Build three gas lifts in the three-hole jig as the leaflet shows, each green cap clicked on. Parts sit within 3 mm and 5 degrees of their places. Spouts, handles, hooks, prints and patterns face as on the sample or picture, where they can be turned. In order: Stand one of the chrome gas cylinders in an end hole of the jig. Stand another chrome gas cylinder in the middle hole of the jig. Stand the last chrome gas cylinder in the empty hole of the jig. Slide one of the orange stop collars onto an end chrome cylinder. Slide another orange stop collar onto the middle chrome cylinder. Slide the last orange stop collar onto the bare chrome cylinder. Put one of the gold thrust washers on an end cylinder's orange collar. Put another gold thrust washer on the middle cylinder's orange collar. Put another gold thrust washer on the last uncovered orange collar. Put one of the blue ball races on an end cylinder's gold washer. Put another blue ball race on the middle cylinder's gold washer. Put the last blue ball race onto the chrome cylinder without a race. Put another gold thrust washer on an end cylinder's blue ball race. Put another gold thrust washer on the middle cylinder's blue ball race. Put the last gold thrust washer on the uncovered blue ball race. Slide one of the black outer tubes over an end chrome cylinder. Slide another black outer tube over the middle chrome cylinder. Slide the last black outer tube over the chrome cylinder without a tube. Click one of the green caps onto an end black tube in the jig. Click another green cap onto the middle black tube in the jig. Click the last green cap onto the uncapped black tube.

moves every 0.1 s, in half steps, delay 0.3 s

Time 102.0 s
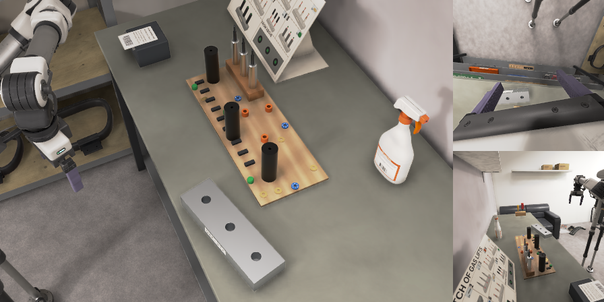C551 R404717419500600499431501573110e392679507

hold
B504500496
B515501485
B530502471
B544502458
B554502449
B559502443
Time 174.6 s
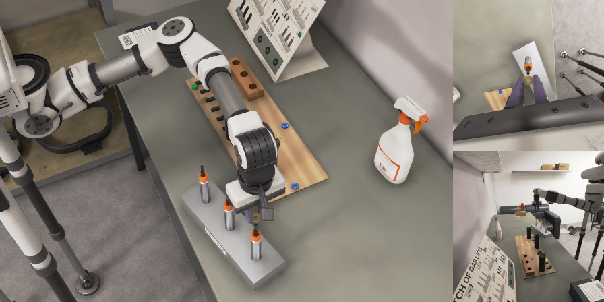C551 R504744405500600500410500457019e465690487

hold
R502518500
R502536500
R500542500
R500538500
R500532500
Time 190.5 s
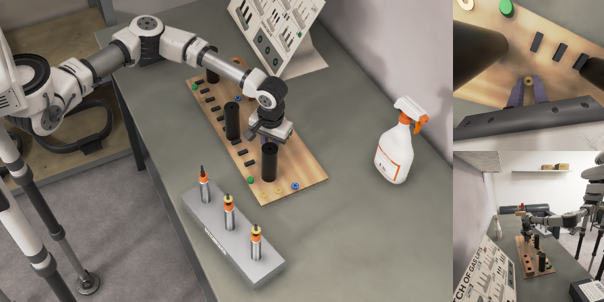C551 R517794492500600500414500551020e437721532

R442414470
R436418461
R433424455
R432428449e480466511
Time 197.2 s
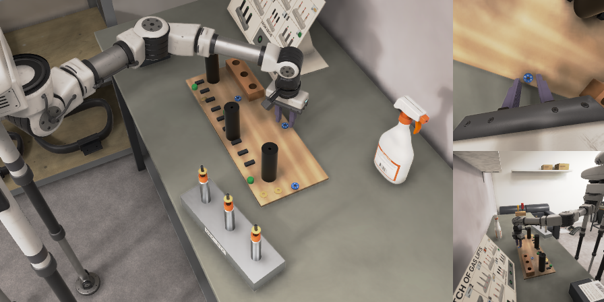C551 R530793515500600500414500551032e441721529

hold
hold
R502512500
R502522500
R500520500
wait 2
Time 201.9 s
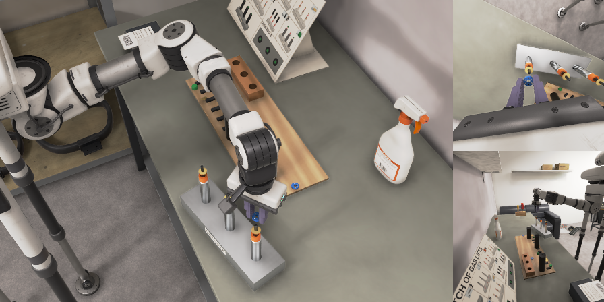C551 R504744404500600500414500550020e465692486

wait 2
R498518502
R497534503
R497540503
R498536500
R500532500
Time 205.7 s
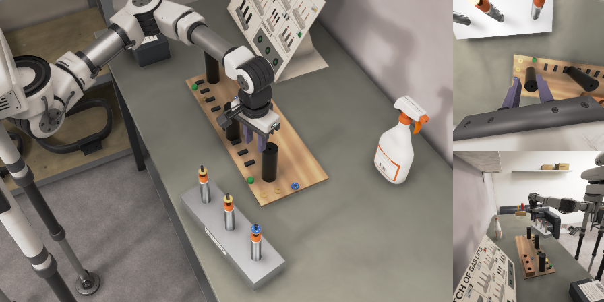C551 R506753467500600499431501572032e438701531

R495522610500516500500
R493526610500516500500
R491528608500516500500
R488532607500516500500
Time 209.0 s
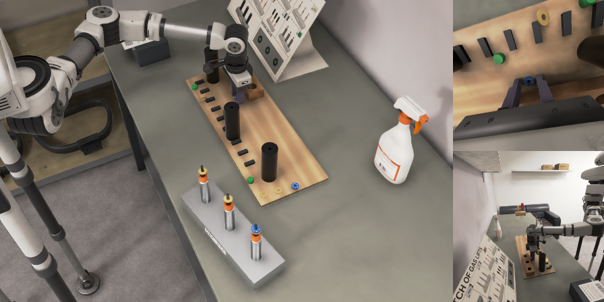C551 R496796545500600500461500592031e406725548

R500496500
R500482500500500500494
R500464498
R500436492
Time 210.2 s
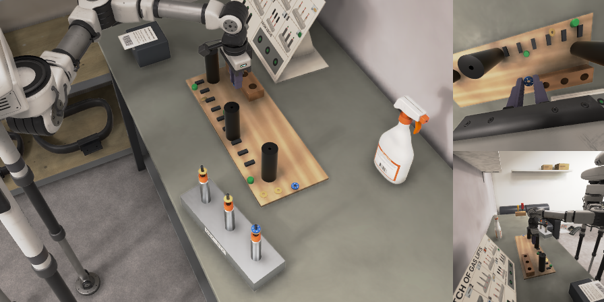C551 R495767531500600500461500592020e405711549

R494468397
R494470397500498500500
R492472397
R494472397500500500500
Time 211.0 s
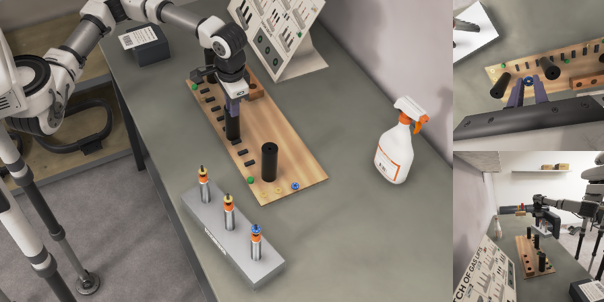C551 R492752488500600500460500592020e418701543

R494474395
R494474397
R494476397
R494480395
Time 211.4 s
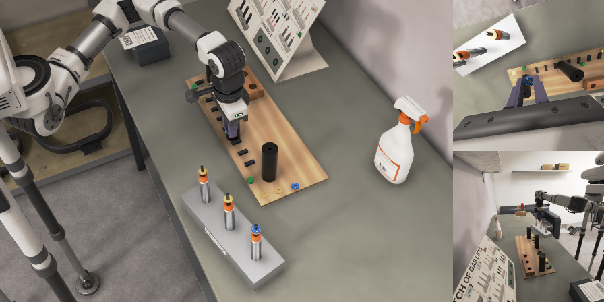C551 R491745463500600500460500592020e434695533

R494484395
R494490397
R496500405
R496514435
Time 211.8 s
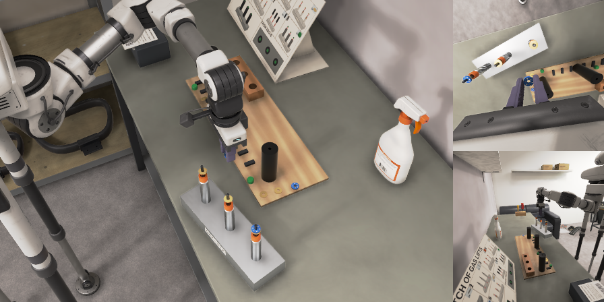C551 R489740440500600500460500592020e446690520

R499522466
R499518488
hold
hold
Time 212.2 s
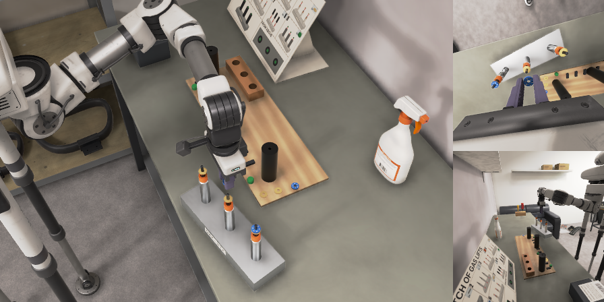C551 R489743426500600500460500592020e454690509

hold
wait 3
R500516500
R500532502
R500540502
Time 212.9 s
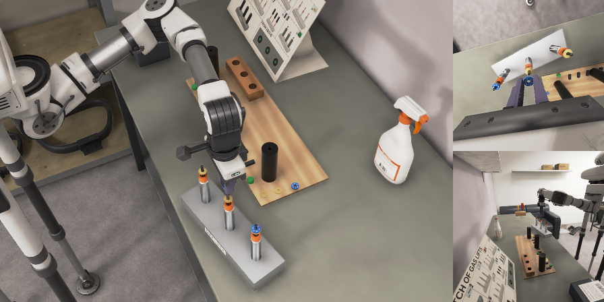C551 R489743425500600500460500592020e454690509

R500536500
R500530500
R498526500
R500522500
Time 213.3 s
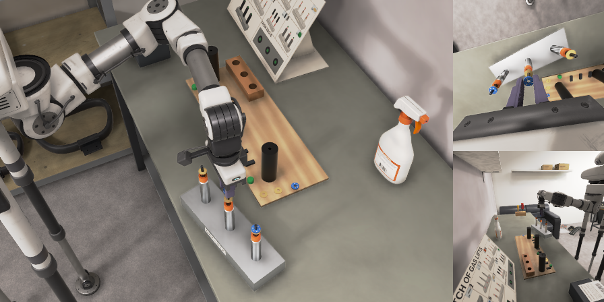C551 R489750426500600500460500592020e455694510

R500516500
R500510500
hold
hold
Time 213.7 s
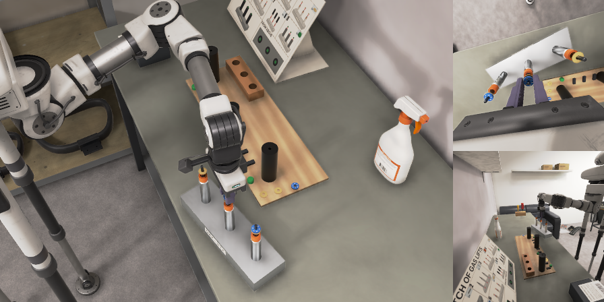C551 R489755426500600500460500592020e455695510

R500500500500500500512
hold
hold
hold
hold
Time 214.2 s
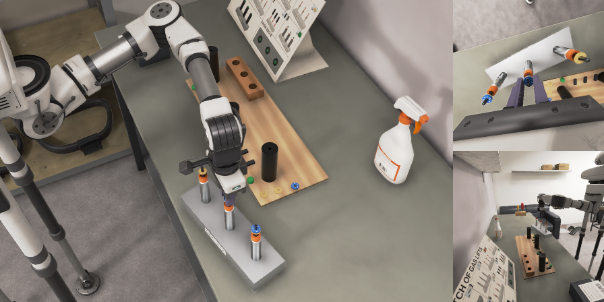C551 R489756426500600500460500592020e455696510

hold
R500496500
R500482500
R505464503
R519454514
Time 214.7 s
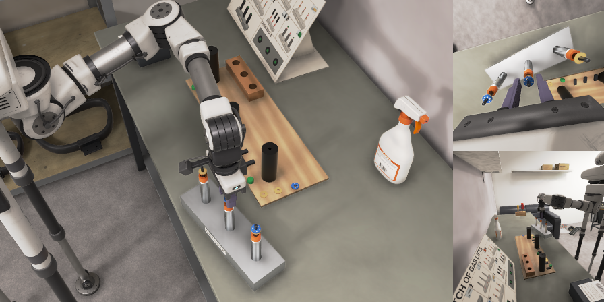C551 R489756426500600500460500592032e455696510

R537458529500502500500
R557486545500506500500
R574514558500508500500
R582536564502508500500
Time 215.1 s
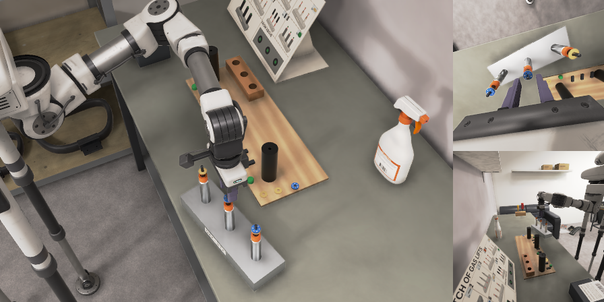C551 R491748428500600500461500592032e454693511

R582546564502508500500
R579548563500508500500
R579550563500508500500
R576556559500508498500
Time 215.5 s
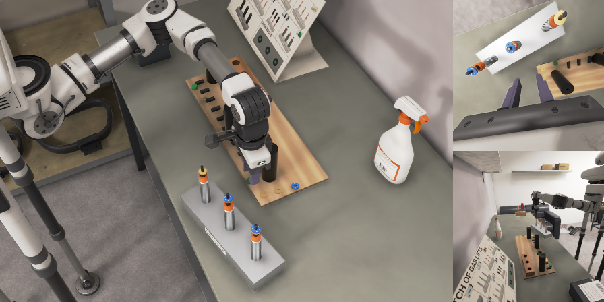C551 R505751438500600500465500594032e453696513

R571566554500508498500
R559580545
R546592535502504498500
R531600522
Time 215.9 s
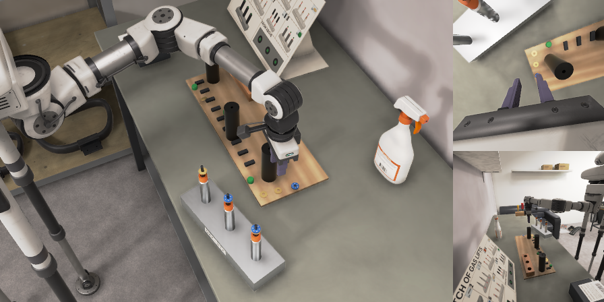C551 R521761452499600500471500596032e455703513

R519598512
R509580504
R502554502
R500526500
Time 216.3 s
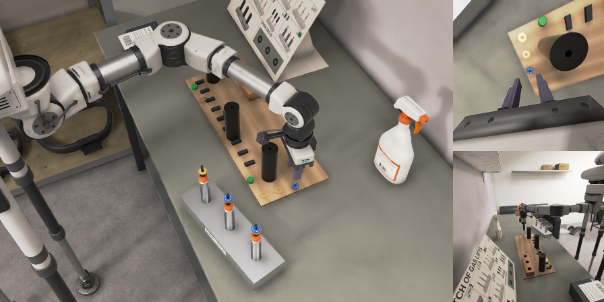C551 R532783460500600500474500596032e457716510

R500508500
hold
hold
hold
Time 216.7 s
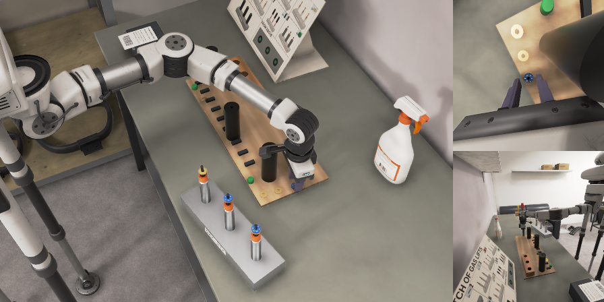C551 R533793461500600501474500596032e458720510

hold
hold
R500512500
R500522500498500500500
R500518500
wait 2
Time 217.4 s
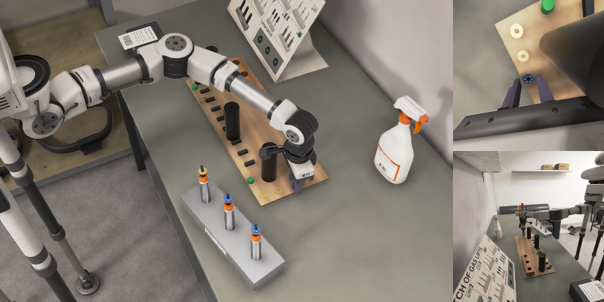C551 R533795461500600500474500596032e458721509

hold
R500500500500500500483
hold
hold
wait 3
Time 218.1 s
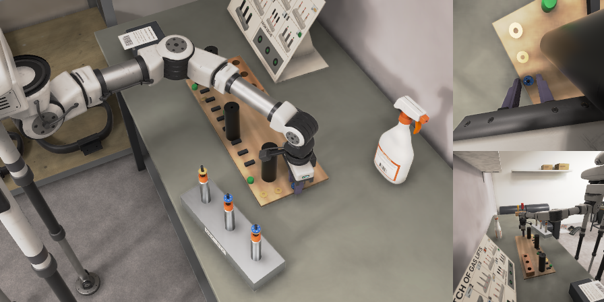C551 R533796461500600500474500596027e458721510

R500492500
R500476500
R498460498
R498452498
R496438501
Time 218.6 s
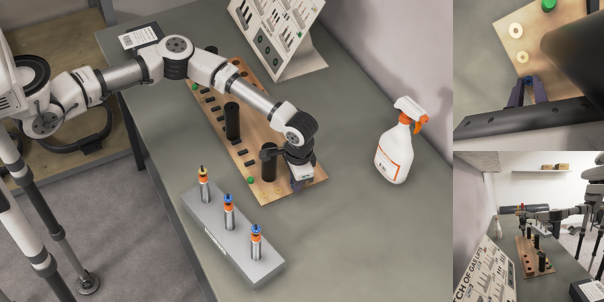C551 R533795461500600500474500596019e458721510

R492420500
R481404496500498502500
R472396494500494502500
R457400489500490500500
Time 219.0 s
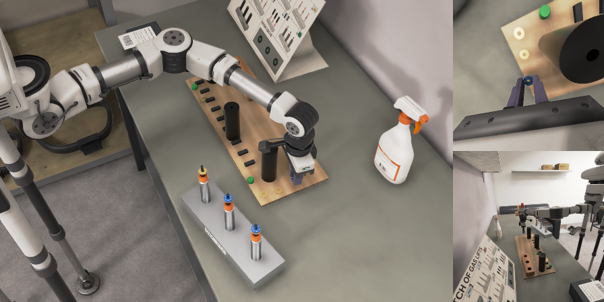C551 R532783461500600500474500596019e457713512

R440408487500482500500
R424422482500474502500
R409438479500468502500
R401450479500466502500
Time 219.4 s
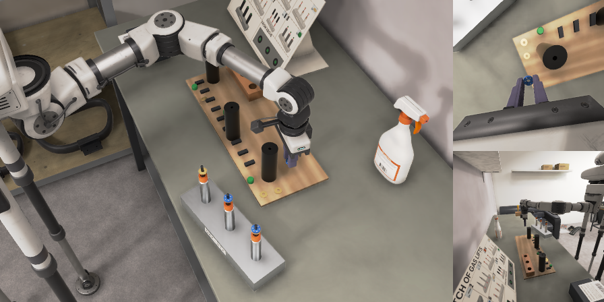C551 R524761459501600500468500595019e452701516

R399454477500464500500
R396458475500464500500
R394460476498464502500
R396468475498464502500
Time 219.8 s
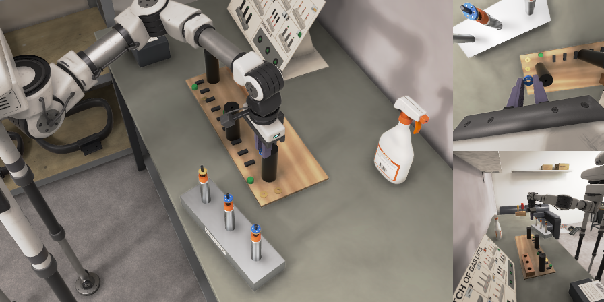C551 R505748454501600500447500585019e444692523

R400480475498468502500
R418498479500476502500
R450518488
R478524494498496500500
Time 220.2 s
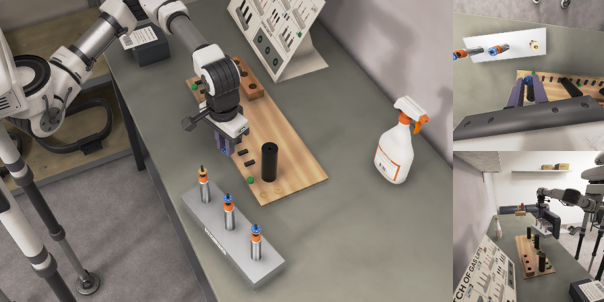C551 R483740449501600500427500569019e436685527

R493516497
hold
hold
hold
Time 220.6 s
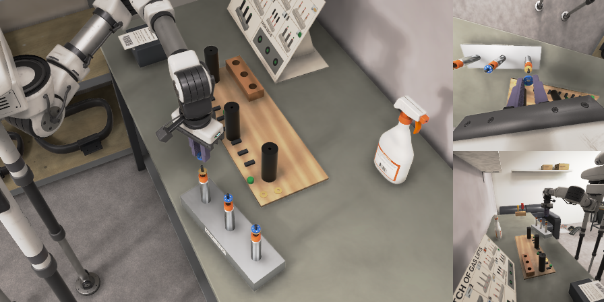C551 R474743447500600500422500562019e434685529

hold
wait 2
R500516500
R500532500
R500538500
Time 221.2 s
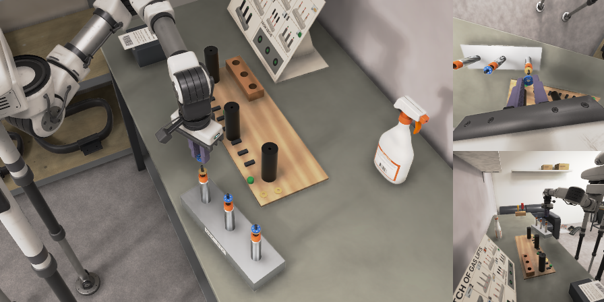C551 R474743447500600500422500562019e434685529

R500536500
R500530500
R500526500
R500522500
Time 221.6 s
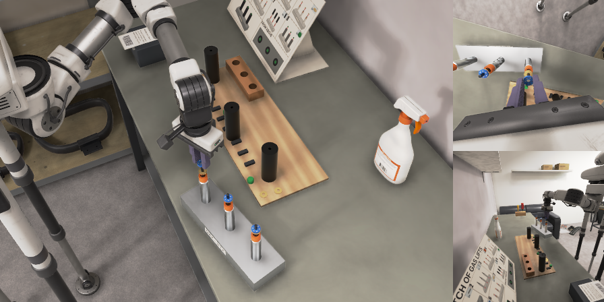C551 R474750447500600500422500563019e435687529

R500516500
R500508500
hold
hold
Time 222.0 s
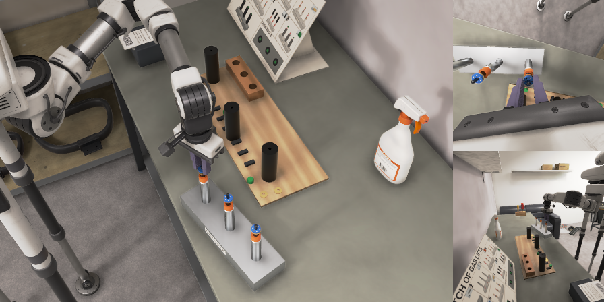C551 R474755447500600500422500562019e436690529

R500500500500500500513
hold
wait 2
R500498500
R500484500
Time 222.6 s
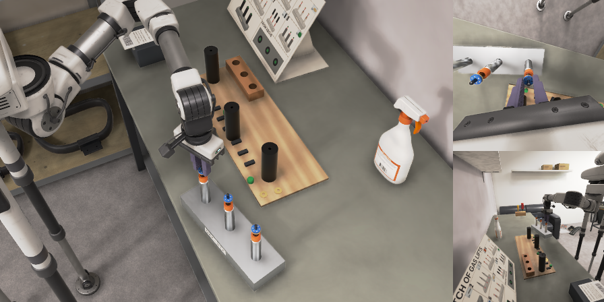C551 R474756446500600500422500562029e436690529

R499466504
R497452523500498502500
R498450546498492502500
R493470571495478505500
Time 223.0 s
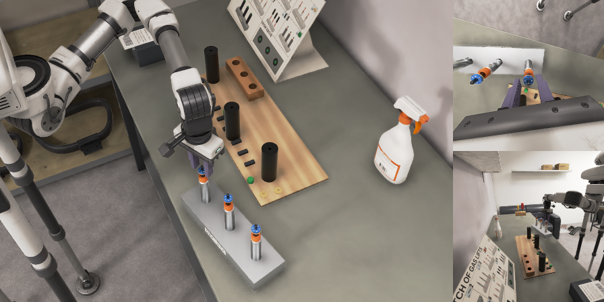C551 R474753447500600500422500562032e435688529

R491496590489464506500
R489516599487454507500
R489528601485452507500
R490534596485452505500
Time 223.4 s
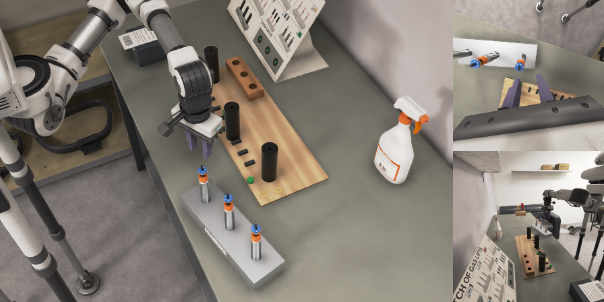C551 R473746456499600498417500556032e427687535

R494536595484450503500
R494538595486452503500
R494540593486452501500
R494540593485452499500
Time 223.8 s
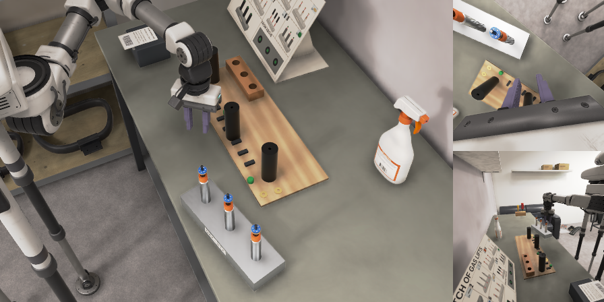C551 R470751479497599484402500521032e401697548

R496540595485452497500
R496540595485452497500
R496542595485452495500
R498544595487454495500
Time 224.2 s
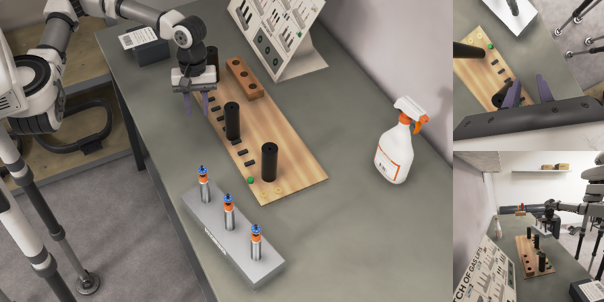C551 R469760500504596473401500484032e381707552

R498548595488454492500
R500550592490456492500
R499554590490460492500
R497560582492470493500
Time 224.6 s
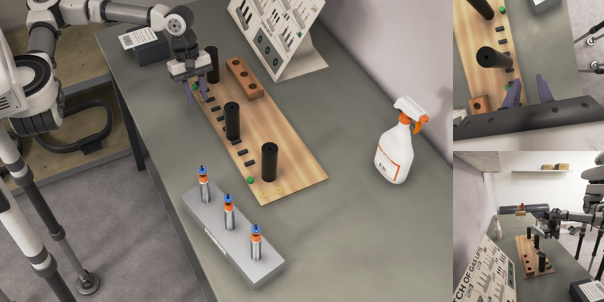C551 R468769521518592466413500452032e366716551

R497564570497482497500
R497556544500492498500
R500542518e499528496
R499524506e502520498
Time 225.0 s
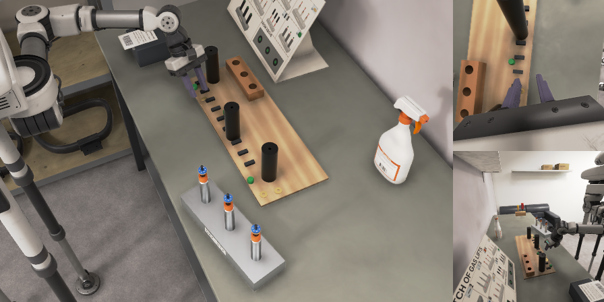C551 R468782539532589467428500431032e359726548

R500508502
hold
hold
hold
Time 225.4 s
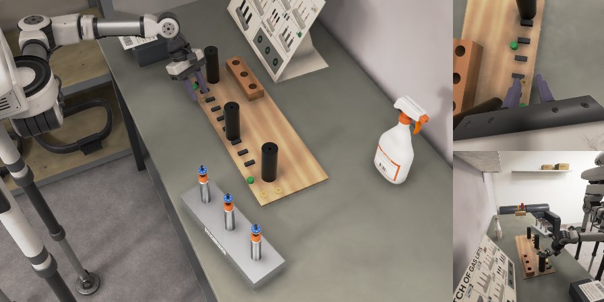C551 R467789544533589467429500429032e359730548

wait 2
R508514508
R516528515
R513530512
R505522505
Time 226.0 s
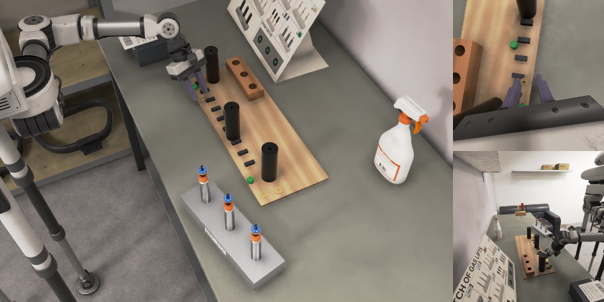C551 R468790544533589467429500429032e360730548

hold
hold
hold
R500502500
